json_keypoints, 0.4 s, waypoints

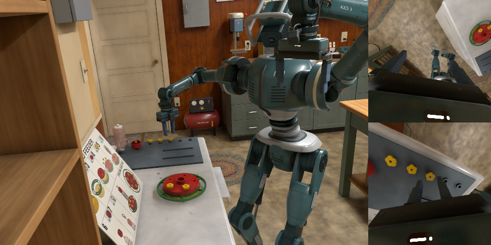R 271 -485 65, 1 0 -100, -100 5 -1, 36. L 435 318 444, 0 0 -100, 0 -100 0, 110. Base. Camera 1187 716 653, -61 -72 -34, -74 67 -8
{"right": {"points": [270.3, -484.8, 185.2, 299.2, -486.1, 65.4, 243.0, -483.2, 65.0]}, "left": {"points": [434.5, 318.1, 564.2, 434.7, 253.1, 444.2, 434.6, 383.1, 444.2]}, "base": [0.0, 0.0, 0.000]}

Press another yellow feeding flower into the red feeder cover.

{"right": {"points": [270.1, -485.3, 178.0, 298.8, -487.2, 58.1, 242.7, -484.3, 57.8]}, "left": {"points": [434.6, 318.1, 563.7, 434.7, 253.1, 443.7, 434.6, 383.1, 443.7]}, "base": [-0.1, -0.1, 0.000]}
